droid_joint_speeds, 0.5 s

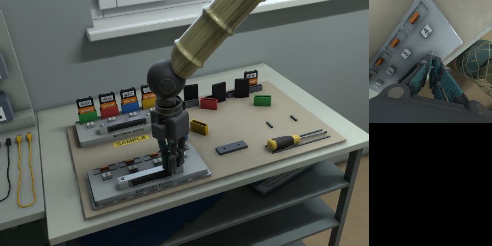R joints 135 2 36 104 142 44 134, 683 64 77, -1 1 -100, -98 -18 0, 7. Torso joints 500. Base. Camera 71 503 667, 66 -52 -54, -64 -76 -5

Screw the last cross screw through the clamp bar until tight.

[0.03, -0.04, -0.05, 0.00, 0.10, -0.04, 0.27, 1.00, 0.000, 0.000, 0.000, 0.000]
